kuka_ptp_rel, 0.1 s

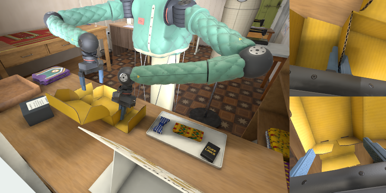R joints 85 23 -92 109 75 -85 -14, 687 84 982, 14 3 -99, 97 18 15, 110. L joints 72 60 -93 122 51 -74 78, 685 286 869, 35 6 -94, 17 -99 0, 2. Torso joints 719. Base. Camera 1024 727 1390, -62 -52 -59, -65 76 0

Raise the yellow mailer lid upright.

R: PTP_REL {A1 -0.42, A2 1.30, A3 -0.25, A4 2.28, A5 -0.66, A6 -0.06, A7 1.02}
L: GRIP(0.0)
